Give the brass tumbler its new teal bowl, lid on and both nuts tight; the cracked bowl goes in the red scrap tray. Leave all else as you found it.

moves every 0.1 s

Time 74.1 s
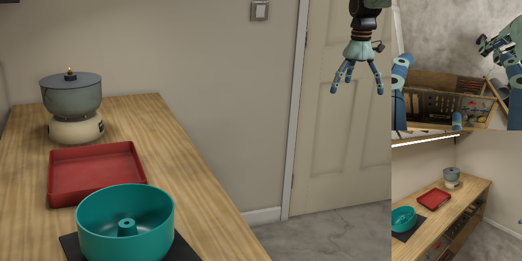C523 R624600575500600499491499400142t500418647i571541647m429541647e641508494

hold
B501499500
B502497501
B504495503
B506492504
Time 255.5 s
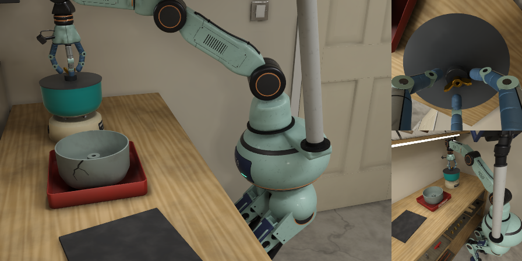C523 R394590589500600501461499592050t500467646i528516647m472516646e479544589

R500500500500441499500
R500500500500441499500
R500500500500441499500
R500500500500441499500
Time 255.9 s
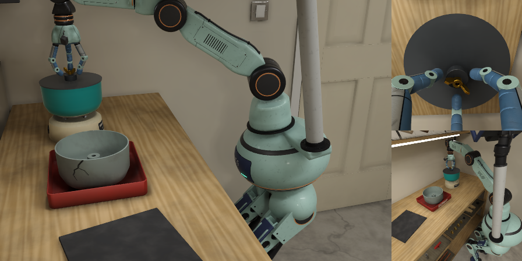C523 R394590589500600501402500517050t500467646i528516647m472517646e479544589

R500500500500441499500
R500500500500442499500
R500500500500441499500
R500500500500441500500
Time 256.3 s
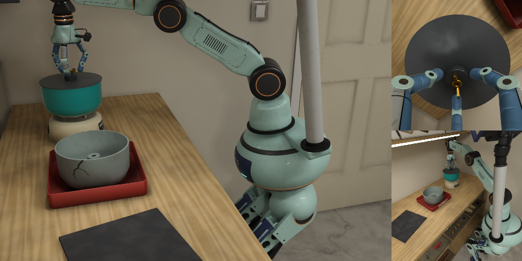C523 R394590589501600500424501435050t500467646i528516647m472517646e479545589

R500501500500440500500
R501500500500441499500
R500500500500442499500
R500500500500442500500t500508500i493496500m506496500
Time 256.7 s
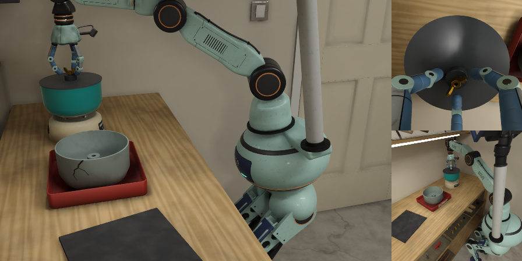C523 R394590589501600500492500400050t500467646i528516647m472517646e479545589

R500500500500441500500t500512500i490494500m510494500
R500499500501448500500t500512500i489494500m510494500
R500500500501470500500t500512500i489494500m510494500
R500500500t500502499i497499499m502499499
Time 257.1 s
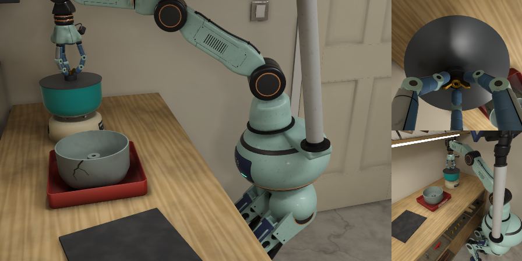C523 R394590589500600501566500425025t500480647i518510647m482510646e479544589

R500500500500499500500t500505498i493496497m507496497
Rt500510496i488493494m512493495
Rt500507498i492495497m508495497
Ri495498498m505498499
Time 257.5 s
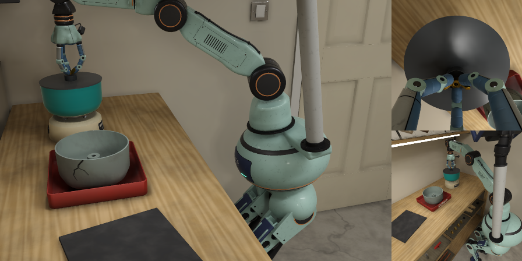C523 R394590589500600501567500425012t500486645i512505644m487508645e479544589

R500500500500507500500t500505498i494498498m507496497
R500500500500529500500t500507497i492498496m508495495
R500500500500550500500m508494495
R500500500500557501500t500507497i490498496m509492495
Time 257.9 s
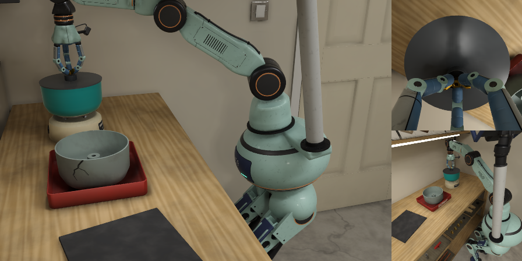C523 R394590589501600501533501406012t500486645i512505645m488508645e479545589

R500500500500559501500t500508496i488497495m510491494
R500500500500559501500t500509496i487496494m512490493
R500500500500559501500i487495493m513490492
R500500500500559501500t500509496
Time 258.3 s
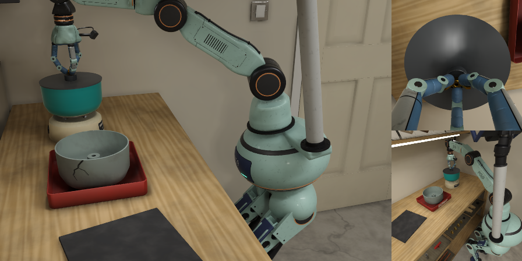C523 R394590589500600501458501409011t500487645i511505645m488508645e479544589

R500500501499560501500i487496493
R500499501499559500500
R500499501500558500500m513489491
R500500501500559501500
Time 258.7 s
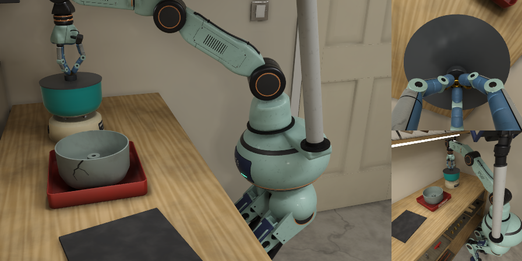C523 R394590589501600501401501485011t500487645i511505645m488508645e479545589

R501500501500560501500
R501499501500559500500
R501499501500559500500
R501500501500559501500i485497493m513490492
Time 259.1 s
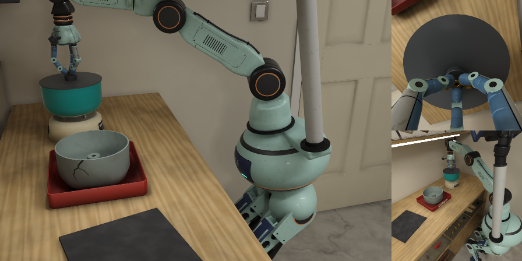C523 R394590589501600501426500568011t500488645i512505645m488508645e479545589

R501500501500559501500
R502499501500559501500
R502499501500559500500
R502499501500559500500
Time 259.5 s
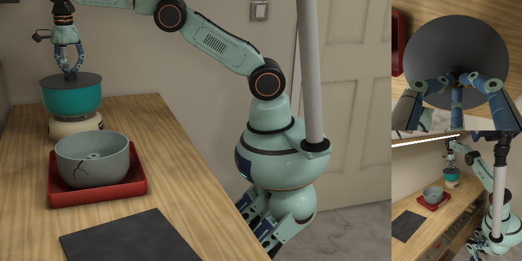C523 R394590589500600500506500600011t500487645i512505645m488507645e479545589

R502500501500559501500t500508496i484499493m511490493
R502500500500558501500
R502499500500558500500t500505498i491498496m507494496
R502499500500559500500t500502499i498500499m502499499
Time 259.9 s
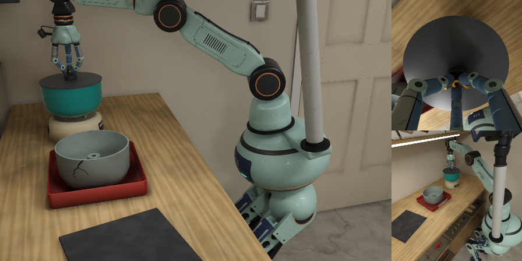C523 R394590589500600500581500559011t500487646i512505645m488507645e479545589

R502500499500552500500t500499500i502501500m499501500
R501500499500529500500t500497500i503503500m497502500
R501500500500510500500t500494499i506506500m494503500
Rt500481500i515513501m484509501
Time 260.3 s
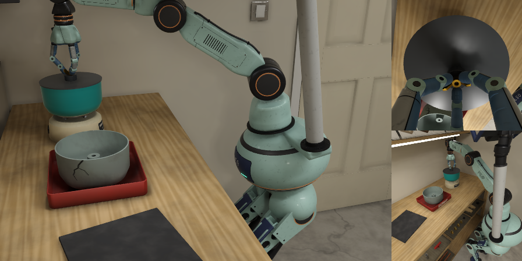C523 R394590589500600501599500514018t500483646i516505645m485509645e479544589

Rt500484501i517515501m487507501
Ri516515500
Ri506506500
R500500500500492500500i499499500
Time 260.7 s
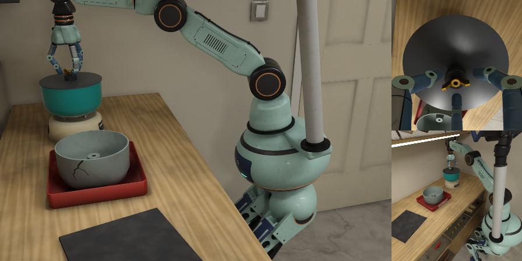C523 R394590589500600501599500514052t500467647i532519646m473516646e479544589

R500500500500471500500i496496501m499501501
R500500500500451499500
R500500500500442499500
R500500500500441499500
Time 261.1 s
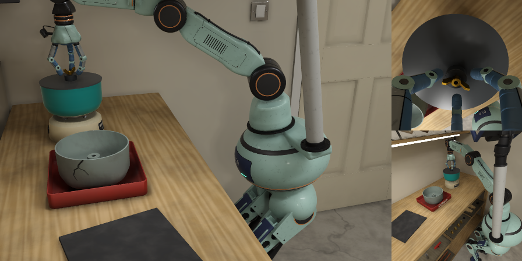C523 R394590589501600501572499569050t500467647i529517647m472517647e479544589

R500500500500441500500
R500500500500441500500
R500500500500442499500
R500500500500441499500
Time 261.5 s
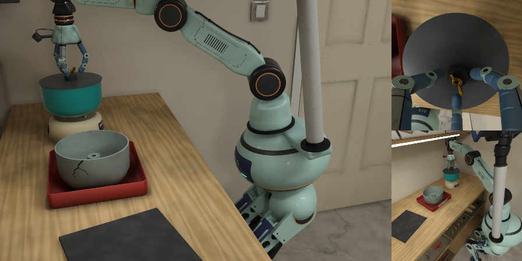C523 R394590589500600501493499600050t500467647i529516647m472517647e479544589

R500500500500441499500
R500500500500441499500
R500500500500441499500
R500500500500442499500
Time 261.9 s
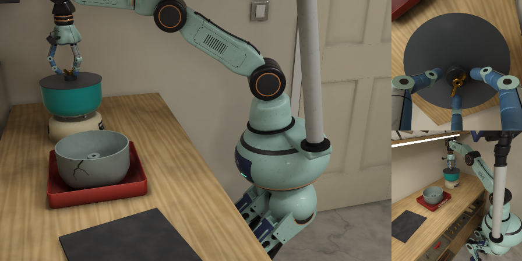C523 R394590589501600501419500558050t500467647i529516647m472517647e479544589

R500500500500441500500
R500500500500440500500
R500500500500441499500
R500500500500442499500
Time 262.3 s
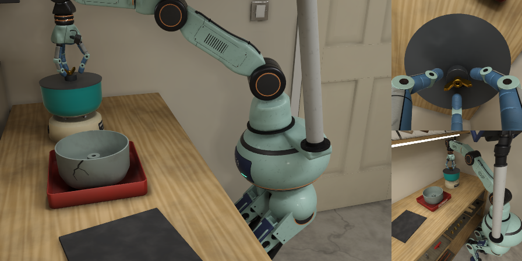C523 R394590589500600501404500474050t500467647i529516647m472517647e479544589

R500500500500442499500
R500499500500442499500t500509500i492496500m508495500
R500500500500441499500t500512500i489494500m511493500
R500501500500449500500t500512500i489494500m511493500
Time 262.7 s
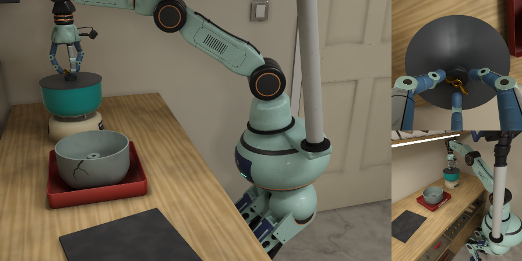C523 R394590589501600500459501409038t500473647i524514647m477513647e479545589

R500501500500471500500t500499500i489494500m511494500
Rt500504498i495497498m505497497
R500500499t500507497i494497496m509496495
Rt500509498i496497497m509496495
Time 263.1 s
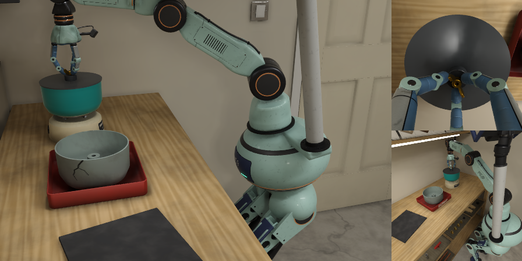C523 R394590589500600500484500401020t500480646i514508645m485508646e479544589

R501500500500500500500t500507498i496498498m507497497
Ri496498498m507497497
Rt500506498i495497498m508496497
R501499499500508500500t500506498i494496497m509496496
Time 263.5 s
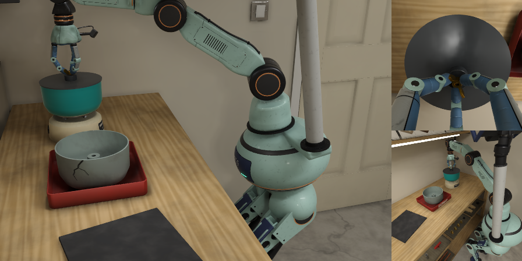C523 R394590589500600500484500401015t500483645i512507644m486507645e479544589

R501499499500529500500t500507497i493496496m510495495
R501500499500549500500t500508497i492495496m511495495
R501500499500558501500t500508496i491495495m512494494
R501499500500560501500t500509496i489494494m513494493
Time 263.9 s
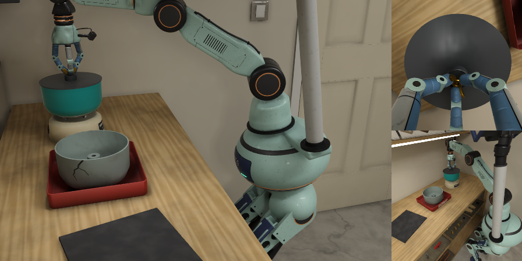C523 R394590589500600500438501421013t500485645i512507644m487506645e479544589

R501499500500560500500i488494494m514494493
R500499499500560500500
R500499499500560501500
R501500500500559501500i487494493
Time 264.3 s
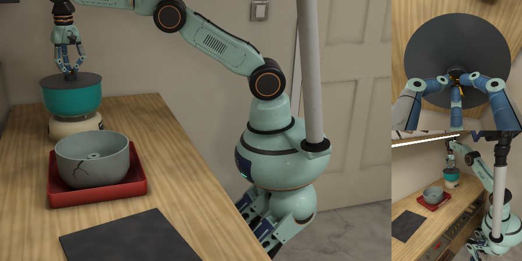C523 R394590589500600501400500509011t500487644i513506644m488506645e479545589

R501500500500559501500
R500499500500560501500
R500499500500559501500
R500500500500559501500i486495492
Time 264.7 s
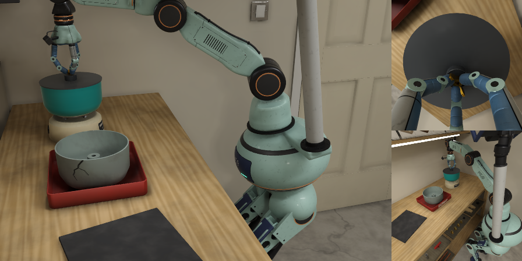C523 R394590589500600501444499583011t500487644i513506644m489506645e479544589

R500500500500559501500
R500499500499559501500i485495492
R500500500499559501500
R501500501500559500500
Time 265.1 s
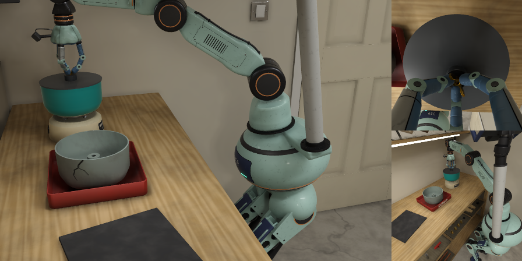C523 R394590589500600500517500599011t500487644i513506644m489506645e479544589

R501499501500559500500
R500500500500560501500t500505498i490497496m508497496
R500500501500560501500t500502499i498499499m502500499
R501499501500552500500t500499500i501501500m499501500
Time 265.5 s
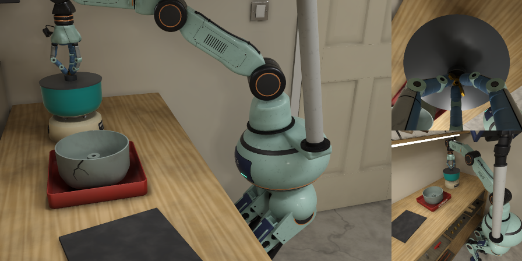C523 R394590589500600500592500539012t500485645i513506645m488505645e479544589

R501500501500529500500t500497500i503502500m497502500
R500500501500510500500t500494500i506504500m493505500
Rt500483500i515510501m483511501
R500500501t500480501i512508502m485510502
